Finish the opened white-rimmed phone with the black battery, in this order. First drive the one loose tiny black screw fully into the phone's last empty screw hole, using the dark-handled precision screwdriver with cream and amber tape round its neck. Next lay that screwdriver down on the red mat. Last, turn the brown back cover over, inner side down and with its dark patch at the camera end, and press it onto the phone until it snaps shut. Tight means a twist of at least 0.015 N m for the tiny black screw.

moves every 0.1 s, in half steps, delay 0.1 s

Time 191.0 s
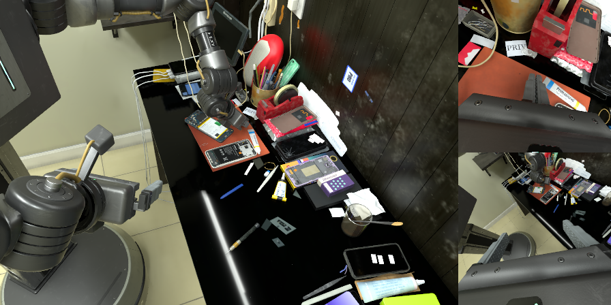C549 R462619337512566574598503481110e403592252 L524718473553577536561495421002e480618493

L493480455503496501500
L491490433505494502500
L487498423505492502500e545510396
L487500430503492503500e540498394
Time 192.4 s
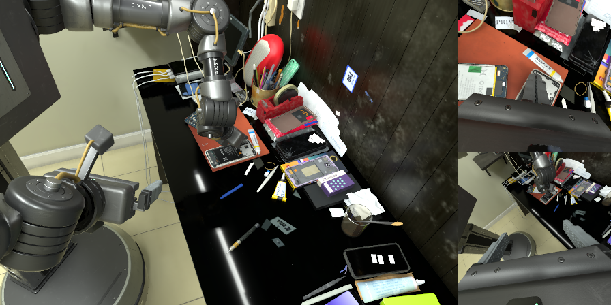C549 R462619337512566574598503481110e403592252 L520715452548577543567500426002e491619464

L509500507
L517502515
L521502520
L519502516
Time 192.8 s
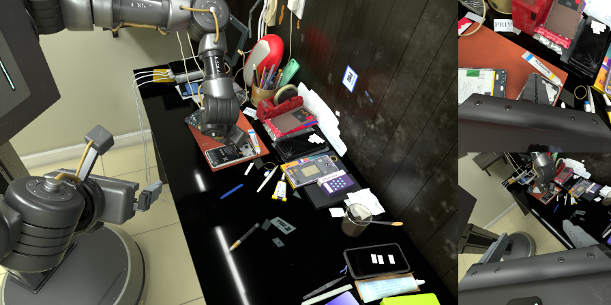C549 R462619337512566574598503481110e403592252 L522716453548577543567500426002e491618465

L513504512
L507506508
hold
hold
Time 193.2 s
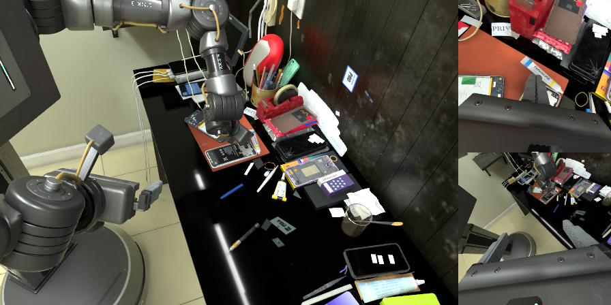C549 R462619337512566574598503481110e403592252 L525717456548577543567500426002e490618468

L500500500
hold
hold
hold
hold
L500502500
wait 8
L500502500501504502500
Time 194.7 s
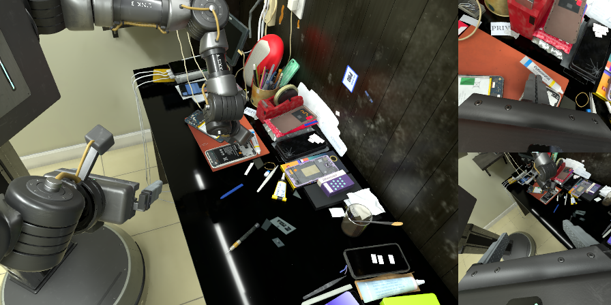C549 R462619337512566574598503481110e403592252 L525717456548577543567500426002e490619467

L500504500503506503500
hold
L497500499501502502500
hold
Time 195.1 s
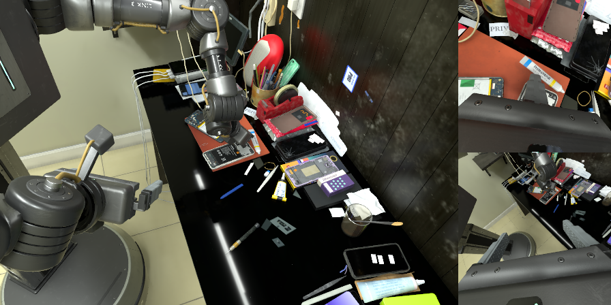C549 R462619337512566574598503481110e403592252 L525718456548577543565502424000e490619467

hold
hold
L500490500
L497478499500500500526
L493468494
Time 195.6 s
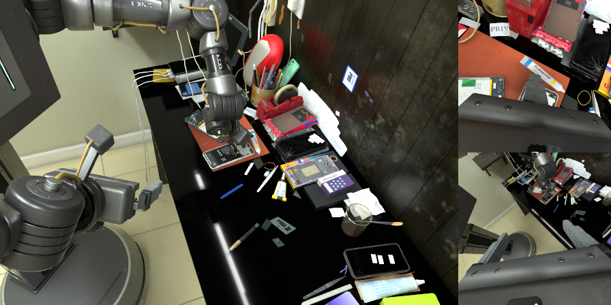C549 R462619337512566574598503481110e403592252 L525717456548577543565502424000e490618468

L489462489
L487462490e507470491
L490468491e509466484
L493480494e508474486
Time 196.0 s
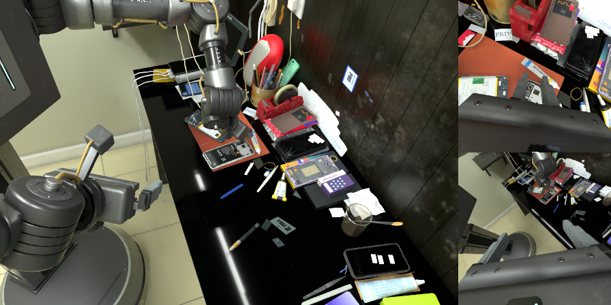C549 R462619337512566574598503481110e403592252 L523710454548577542565502424026e491614468

hold
hold
hold
hold
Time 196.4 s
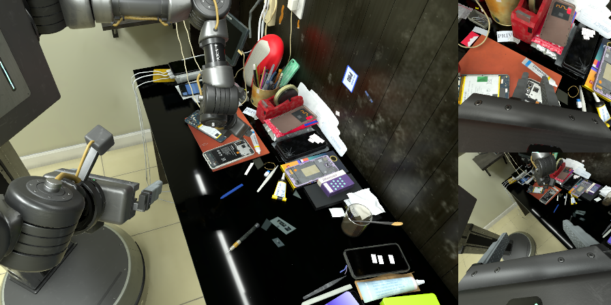C549 R462619337512566574598503481110e403592252 L522707453548577542565502424026e492610466

hold
R510520505498504501460
R523544510498508501460
R539568517496514501460
R551586521494518502460
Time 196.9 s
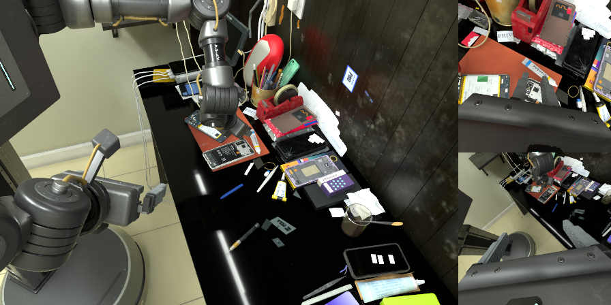C549 R464623338514566573598503479104e404594253 L522707453548577543565502424026e492611466

R554594522494518502460
R554596524494520500460
R554596524494520500469
R554596522494520500500
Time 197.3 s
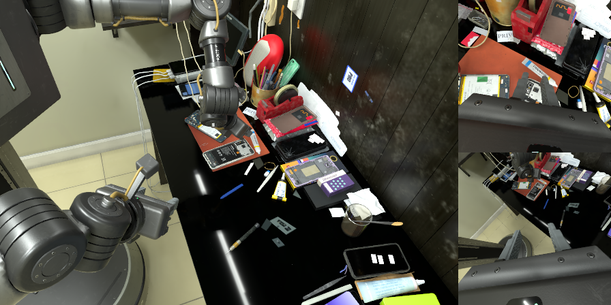C549 R475642343522570568594504466047e411604259 L522707453548577543565502424026e492611466

R554600522494520502500
R556598523494520502500
R556598523494520500500
R554598522492522501500
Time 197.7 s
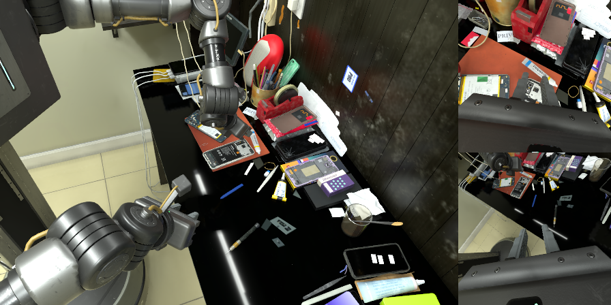C549 R486663348529573562589504454030e417615267 L522707453548577543565502424026e492611466

R554598522494522500500
R554596522494520500500
R554596522494520500500
R551592521494520500500
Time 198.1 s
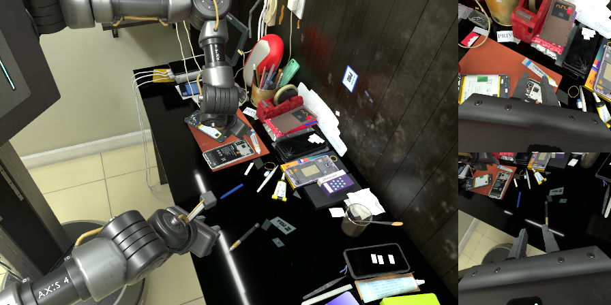C549 R496681352536575555582503443030e423625278 L522707453548577543565502424026e492611466

R546582518494516502500
R538568515496514501500
R529558512496510500500
R523554510497508499500
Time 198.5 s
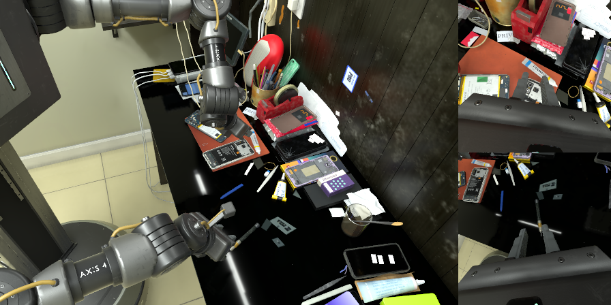C549 R507700357541578547574502432030e427633291 L522707453548577543565502424026e492611466

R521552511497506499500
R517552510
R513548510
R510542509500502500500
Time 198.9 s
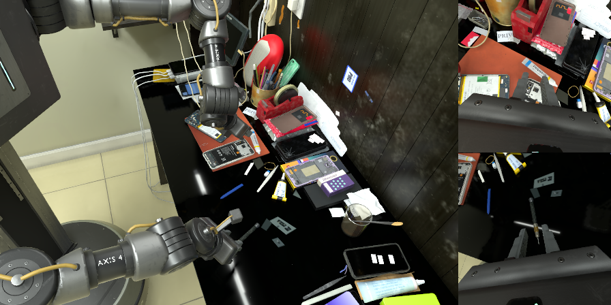C549 R511712359543579544571500429030e428638301 L522707453548577543565502424026e492611466

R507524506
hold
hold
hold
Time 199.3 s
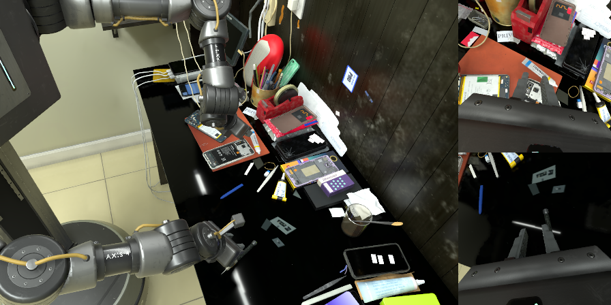C549 R512717360544579543570500429030e429640306 L522707453548577542565502424026e492611466

hold
R496492484
R492484464
R489486444
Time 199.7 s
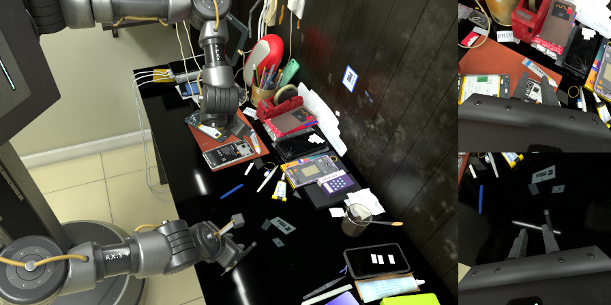C549 R512717360544579543570500429030e429640305 L522707453548577543565502424026e492611466

R488496436
R490508448500498500500
R493514466
R497512486
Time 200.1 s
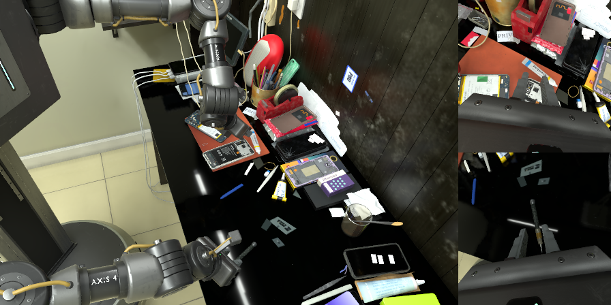C549 R510716348544579543570500429030e426639295 L522707453548577543565502424026e492611466

R498506494
hold
hold
hold
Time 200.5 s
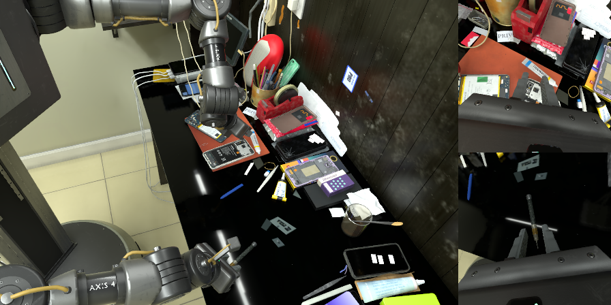C549 R510717346544579543571500429030e425640294 L522707453548577543565502424026e492611466

hold
hold
R507502508
R513506512
R511512511
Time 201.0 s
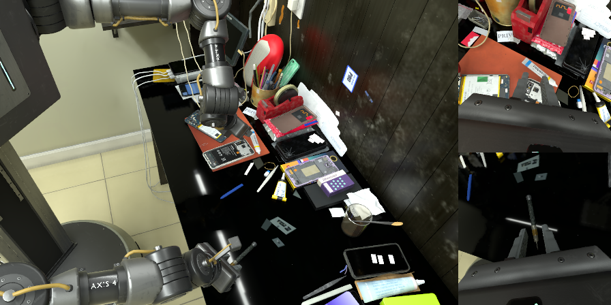C549 R510717346544579543571500429030e426640295 L522707453548577543565502424026e492611466

R504518505
hold
hold
R500500500
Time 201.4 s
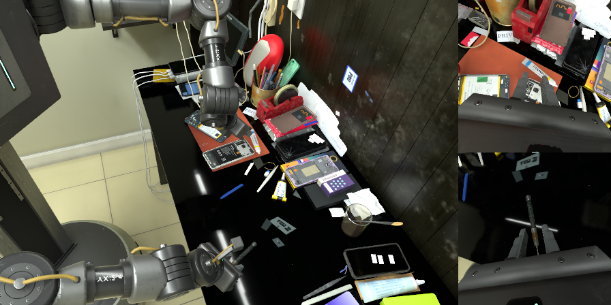C549 R512720348544579544571500429030e427641300 L522707453548577543565502424026e492611466

R500500500500502500494
hold
R500500500500500500500
R500500500500500500494
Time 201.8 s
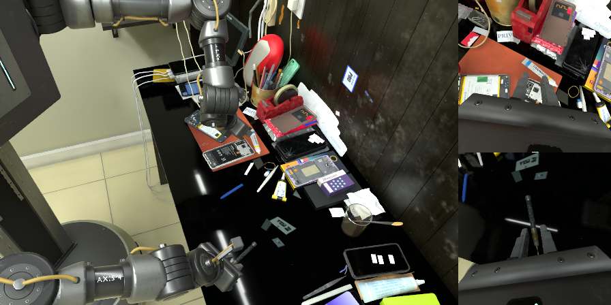C549 R512720348544579543570500429024e427641299 L522707453548577542565502424026e492611466

hold
R498498501500500500494
hold
R500500500500500500496
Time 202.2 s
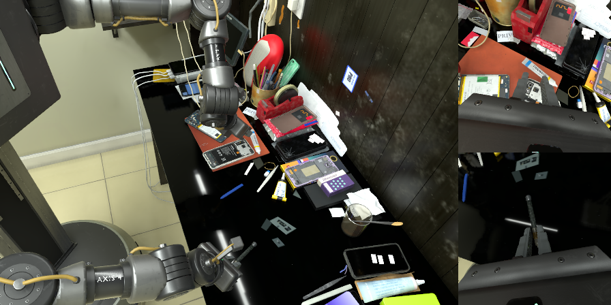C549 R512720348544579543570500429012e427641300 L522707453548577543565502424026e492611466

hold
R500500500
R500500500500500500497
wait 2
R500478500 L494482485491502506500
R499454503502498499500 L488462470482504514500
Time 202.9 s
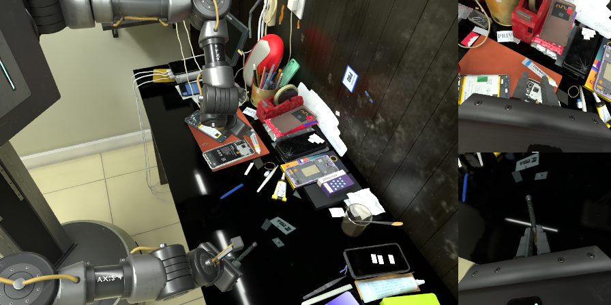C549 R512720348544579543570500429010e427641300 L522707453548577543565502424026e492611466

R495434519510494492500 L480440454472506522500
R487426544519490484500 L473428442463508527500
R480422570534486476500 L471418432459510531500
R475424585544480470500 L470414430457510532500
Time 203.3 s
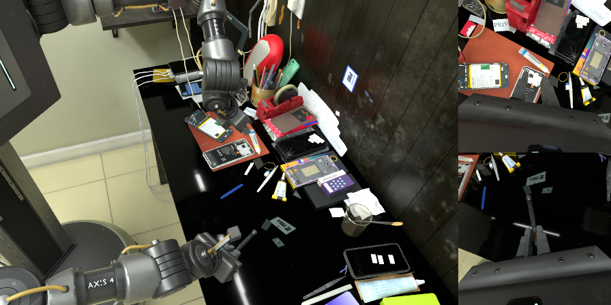C549 R511709352546573550573501431010e425638292 L518697445538589526562497421026e489601477

R472428593546478465500 L470412428457510532500
R472426593547480462500 L470410428457510534500e474460544
R470424593547480462500 L470408428457510534500e478462532
R471426589548482464500 L470408430457508532500
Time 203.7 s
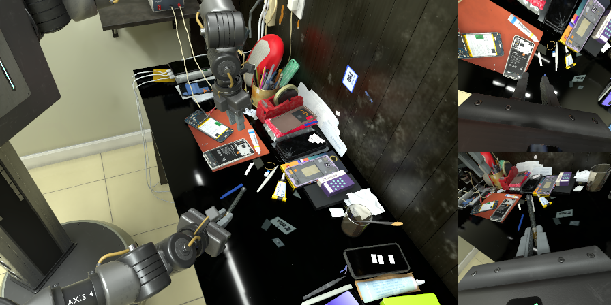C549 R505693370551542575582502443010e417648287 L512679430517598495558486420026e483592488

R470428587546484465500 L468406431457510532500
R472434582544486465500 L471408432459510531500
R477446563534488472500 L473422437464508529500
R483464543524492480500 L476444445469506525500
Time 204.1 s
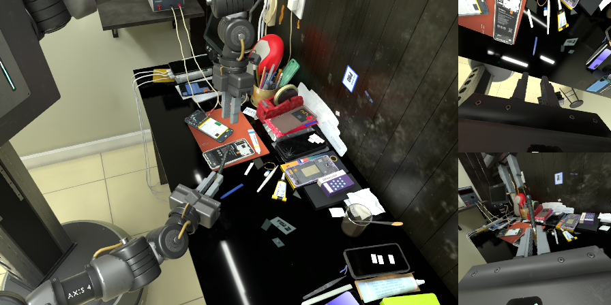C549 R499678388547503588588498453010e413659294 L506660416494594466556475421026e480588493

R491480521513496489500 L479480452479504517500
L483512457487502510500
R500498500502500499500 L485534463
L488540468
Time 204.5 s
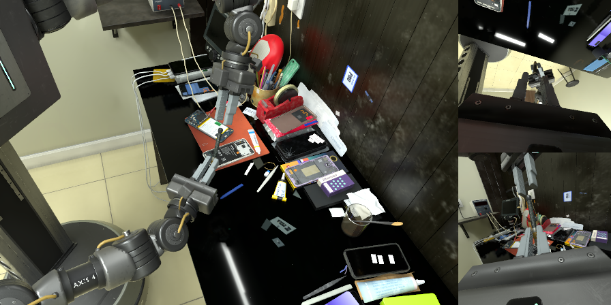C549 R497673394543490590590494456010e412662299 L502654406481585452558469424026e481590492

L490538476
L493534481
L494522490
L496508495
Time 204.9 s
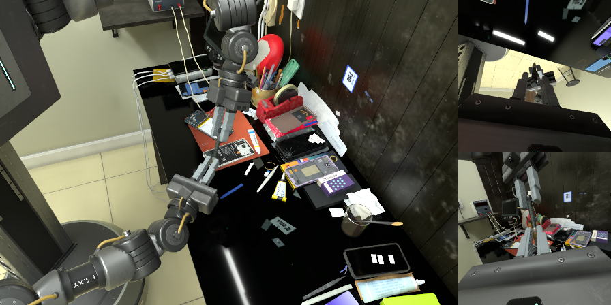C549 R497673394543489589590494456010e412662299 L500662400481585451558469424026e483594489

hold
L500498500
hold
hold
L501500502
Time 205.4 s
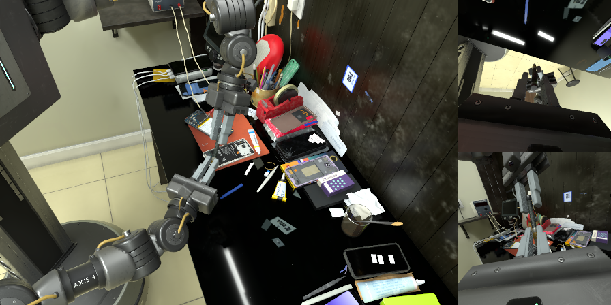C549 R497673394543489589590494456010e412662299 L499663400481585451558469424026e483594489

L502500506500502500474
hold
L501498502500500500500
hold
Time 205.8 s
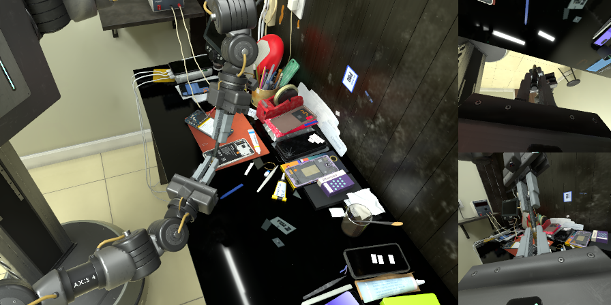C549 R497673394543489589590494456010e412662299 L500663401481585451557469424010e483594489

hold
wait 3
R499500498500500500524
hold
hold
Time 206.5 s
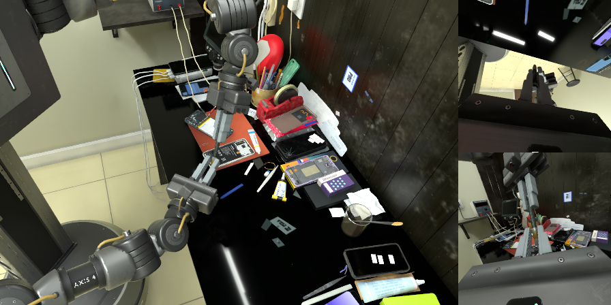C549 R497673394543489589590495456021e412662299 L500663401481585451557469424009e483594489

hold
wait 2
R494500491
R487502473
R477506451 L499500498
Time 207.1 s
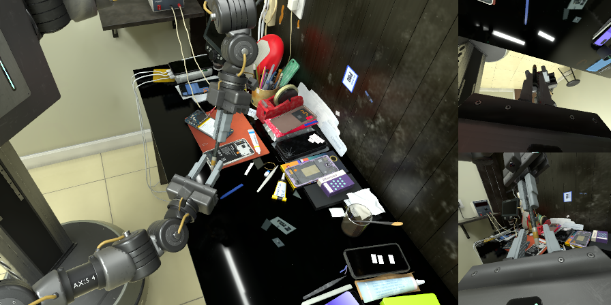C549 R497673393543489589590494456034e412662298 L500663401481585451557469424009e483594489

R467508431
R457506424 L504504511504500499500
R451504420 L511512534509502496500e496488506
R447500424 L522520560516504492500
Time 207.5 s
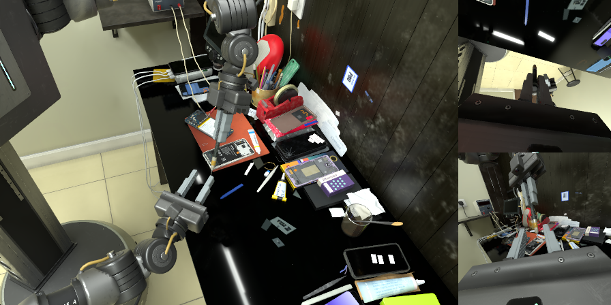C549 R492674382544489589590495456034e405663287 L500663401481585451557469424009e483594489

R444496429 L531530584522504489500
R449494441 L538536601527504487500
R461494455 L541538609529506486500
R475496473 L542536608531506486500
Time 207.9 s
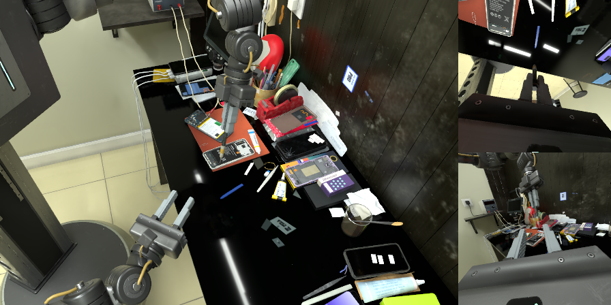C549 R481674367544489589589495456034e394662273 L505668414485591462554476419009e481592492

L543538610532506488500e497492503
L539536605530504488500e496494506
L537534595525504488500e496498506
R500500500 L531532578522504489500
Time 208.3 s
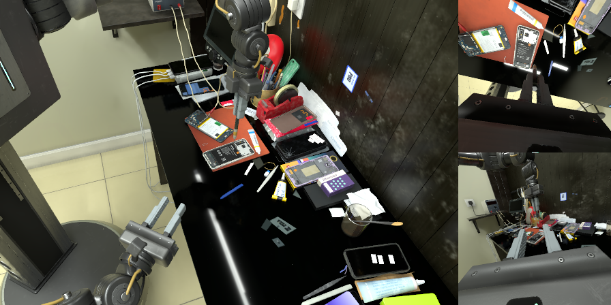C549 R476673362543489589590495456034e391662269 L514677439493599485548490413009e480591494

L523530560518504491500
L515536544512502493500
L509542529509502496500
L507544517
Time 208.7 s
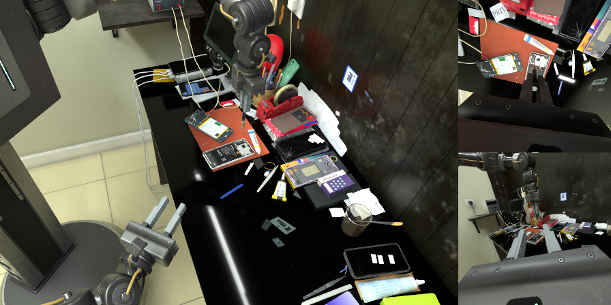C549 R476673362543489589590495456034e391662269 L520684453499600498546498411009e480593494

L505544507
L501534502
L499516498
hold
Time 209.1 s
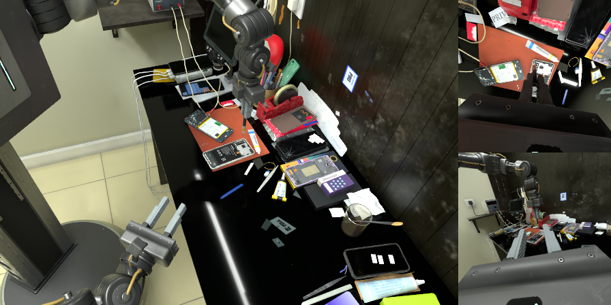C549 R476674362543489589590495456034e391662269 L521692455499600500545500411009e481597493

hold
hold
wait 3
L501502502
L503506501500492500500
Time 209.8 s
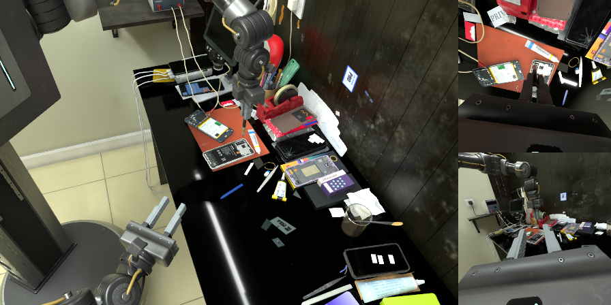C549 R476673362543489589590495456034e391662269 L520693455500600500545500411009e481598493

L501504502500458500500
L500502500502420499500
L500500500502400499500
L500500500500396500500e499506503
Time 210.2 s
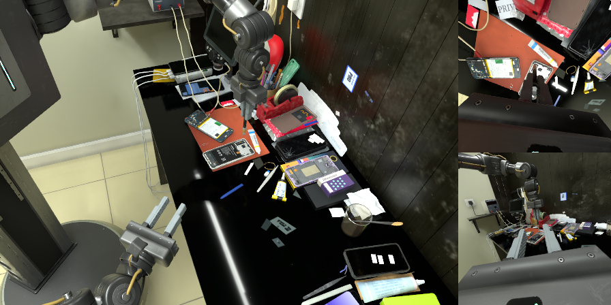C549 R476674362543489589590495456034e391662269 L521694455500600500562500422009e481599493

L500498500500394500500
L498498501500394500500
L498500501500394500500
L500500500500396500500e501504502
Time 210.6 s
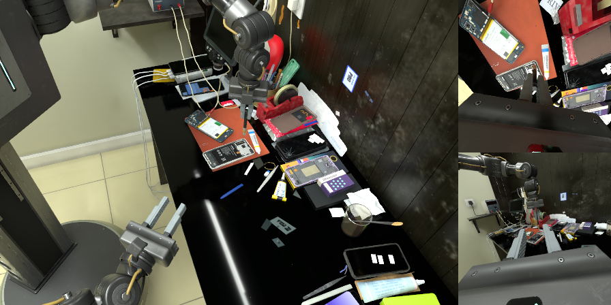C549 R476674362543489589590495456034e391662269 L521694455500600500600500494009e481601494

L500500500500396500500
L501498497500396500500
L499500498500394500500
Re500500500 L498500501500396500500e500498500
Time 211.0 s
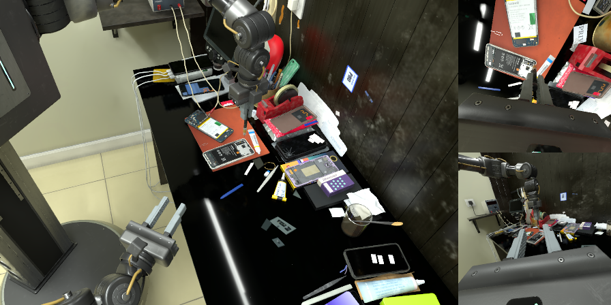C549 R476673362543489589590495456034e391662269 L521694455500600500577500564009e480603494

L500500500500394500500
L500498500500396500500e500498500
Re497504503 L500500500500396500500
L500500500500402500500
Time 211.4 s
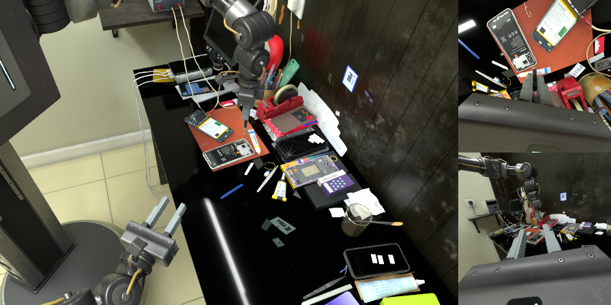C549 R476673362543489589590495456034e391662269 L521694455500600500521500598009e480603494

L498500501500438500500
L500498500500476500500
hold
hold
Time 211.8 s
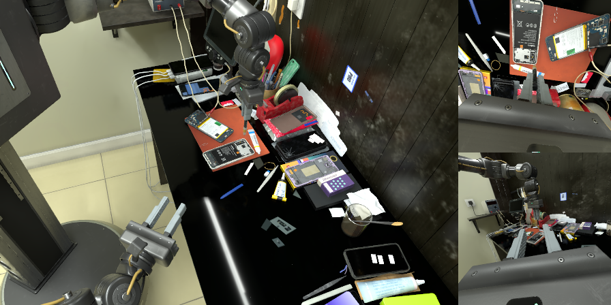C549 R476673362543489589590495456034e390662270 L521694455500600500466500594009e480604495

hold
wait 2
L496502500
L492504497
L495504498
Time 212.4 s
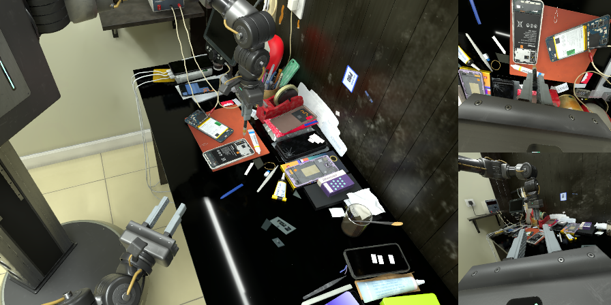C549 R476673362543489589590495456034e390662270 L520694455500600500466500594009e480604495

L497504499
L500506500
L498506501
hold
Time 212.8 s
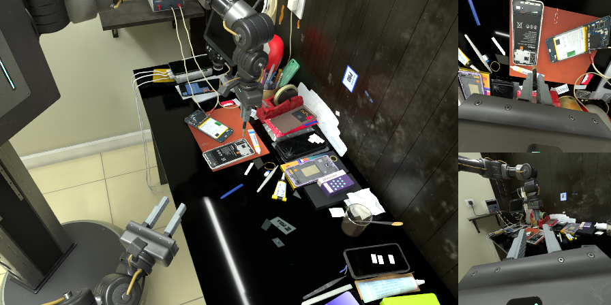C549 R476673362543489589590495456034e390662270 L520695455500600500466500594009e480605495

hold
hold
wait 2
L498504501500516500500
L498504501500538500500
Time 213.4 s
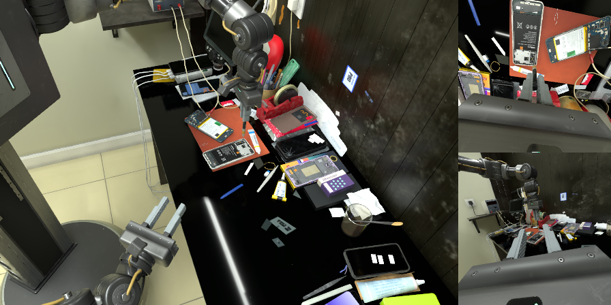C549 R476673362543489589590495456034e390662270 L520695455500600500467500594009e480605495

L499504503500568500500
L501504502501594502500e506488493
L503504501501606502500
L501504502500610500500
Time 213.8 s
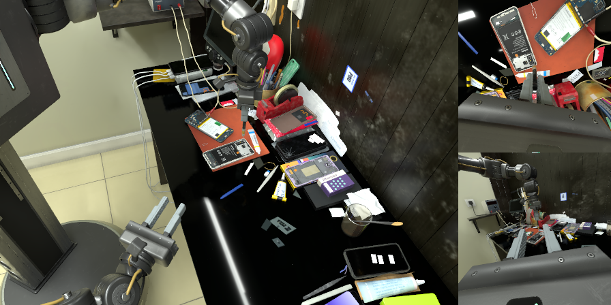C549 R476673362543489589590494456034e390662270 L520695455500600500510500600009e480604495

L501504502500612500500
L501504502500612500500e503490497
L501504502500610500500
L503504501500612500500
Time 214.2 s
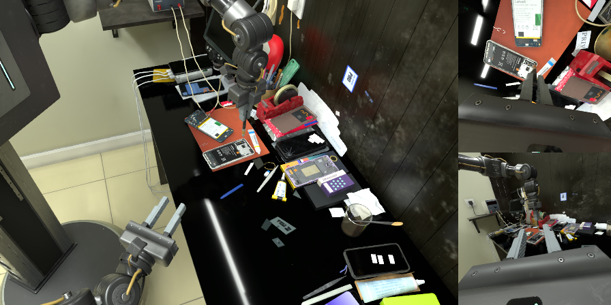C549 R476673362543489589590494456034e390662270 L520695455500600500583500556009e481602494

L503504501500610500500e503488497
L503504501500610500500
L503504501500610500500
L502504499500610500500
